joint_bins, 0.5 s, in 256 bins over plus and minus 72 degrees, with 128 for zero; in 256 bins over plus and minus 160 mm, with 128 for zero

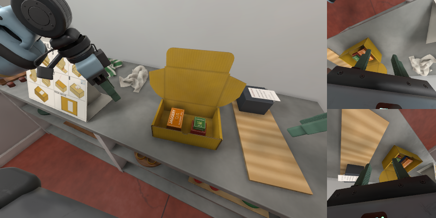R joints 142 65 -90 117 107 -77 12, 483 -247 981, 22 34 -91, -68 73 11, 58. L joints 123 61 -65 117 100 -95 16, 478 260 986, 19 -23 -95, 66 75 -5, 57. Torso joints 316. Base. Camera 221 22 1219, 68 19 -71, 27 -96 0

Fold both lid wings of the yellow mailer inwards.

117 107 137 81 156 123 39 125 129 108 133 85 138 121 49 119 129 128 128 128
